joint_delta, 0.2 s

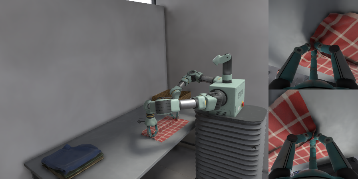R joints 101 13 -114 102 -106 79 32, 454 -17 794, 1 0 -100, -86 -52 0, 0, tips 0 -12 145, 1 3 146, -8 3 144. L joints 104 63 -118 107 -114 87 -11, 448 373 794, 0 0 -100, 88 -48 0, 1, tips 0 12 145, 3 0 146, -10 -3 145. Torso joints 253. Base. Camera -369 1459 1492, 64 -73 -24, -76 -64 -8

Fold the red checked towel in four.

R496497499495501499498543t500531478i465477459m535482466 L495497500498500496502544t500469478i462520458m538519464 B500500500
